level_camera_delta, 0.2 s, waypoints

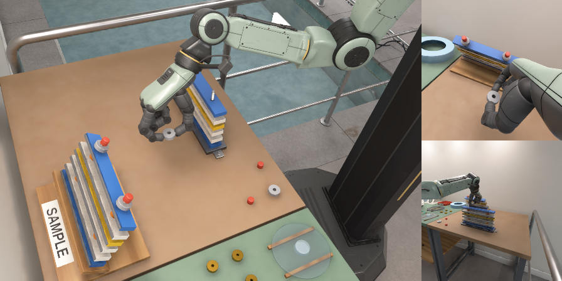R -33 691 603, 14 94 -32, -91 -1 -41, 13, tips 22 34 129, 23 77 131, 8 54 77, -14 52 68. Base. Camera 812, 7 75 66, 100 -9 0

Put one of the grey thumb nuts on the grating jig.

R490467546500498499487t500503498i501494497m500500500r500500500
